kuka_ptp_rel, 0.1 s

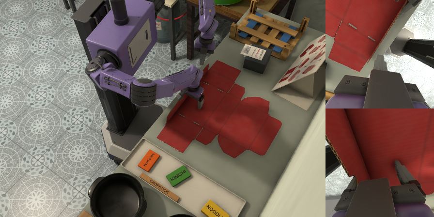R joints 113 20 54 110 -57 -68 16, 410 -42 15, -2 1 -100, 99 -15 -2, 85. L joints 143 44 35 129 -42 -59 -4, 382 145 106, -2 -21 -98, -97 -25 7, 0. Torso joints 686. Base. Camera 777 -924 1387, -29 48 -83, 89 45 -6

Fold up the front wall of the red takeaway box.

R: PTP_REL {A1 -0.06, A2 -0.55, A3 -0.06, A4 -0.43, A5 0.42, A6 -0.37, A7 0.25}
R: GRIP(81.0)
L: PTP_REL {A1 -0.27, A2 0.20, A3 -1.41, A4 0.72, A5 -2.30, A6 1.70, A7 2.44}
